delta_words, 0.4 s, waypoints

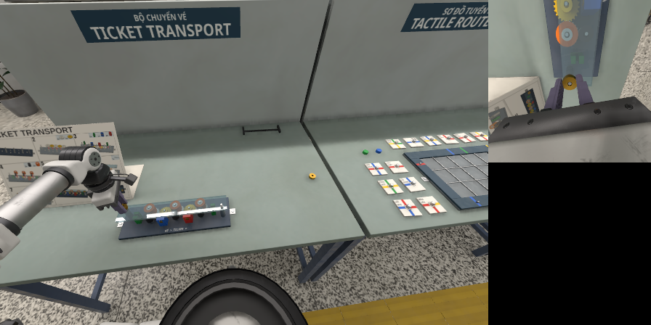R -408 564 339, 0 100 0, 32 0 -95, 25. Base. Camera 1473, 0 72 69, 100 0 0

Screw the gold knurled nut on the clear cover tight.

R left 3 away 1 cw 22 close 25 B500500500
